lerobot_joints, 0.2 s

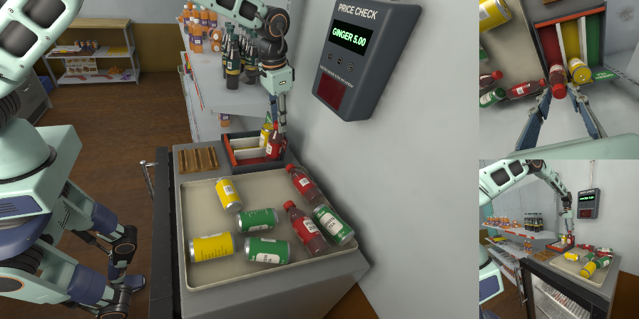R joints -2 45 5 66 -5 55 5, 713 52 178, 24 1 -97, -4 100 0, 41. Torso joints 415. Base. Camera 421 -515 536, 22 74 -64, 97 -25 5
{"j1.pos": -1.5, "j2.pos": 44.7, "j3.pos": 5.4, "j4.pos": 66.1, "j5.pos": -5.2, "j6.pos": 55.3, "j7.pos": 5.0, "grip.pos": 30, "t1.pos": 414.6, "forward.pos": 0.0, "left.pos": 0.0, "turn_left.pos": 0.0}

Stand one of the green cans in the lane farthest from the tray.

{"j1.pos": -1.4, "j2.pos": 43.7, "j3.pos": 5.5, "j4.pos": 65.0, "j5.pos": -5.0, "j6.pos": 57.4, "j7.pos": 4.8, "grip.pos": 30, "t1.pos": 414.6, "forward.pos": -0.1, "left.pos": 0.0, "turn_left.pos": 0.0}
